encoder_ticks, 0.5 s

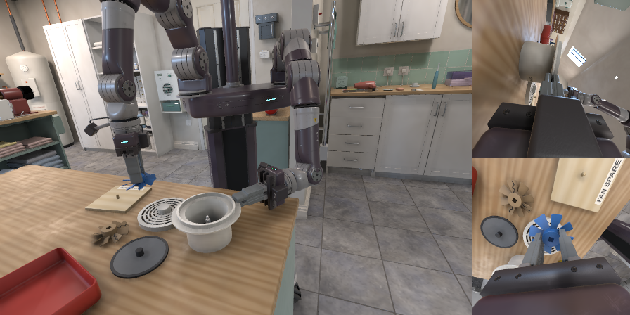R joints 42 20 41 101 -2 17 -122, 304 -410 117, 0 -1 -100, -99 14 0, 32. L joints -22 80 32 51 -59 -80 104, 471 -184 72, 17 -98 -2, 1 -2 100, 4. Torso joints 769. Base. Camera 940 -335 374, -89 29 -36, 33 94 -7
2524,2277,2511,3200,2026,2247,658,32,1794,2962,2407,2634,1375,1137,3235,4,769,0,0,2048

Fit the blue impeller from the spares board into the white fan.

2301,2341,2461,3110,2050,2326,871,0,1794,2958,2407,2638,1375,1143,3240,0,769,0,0,2048
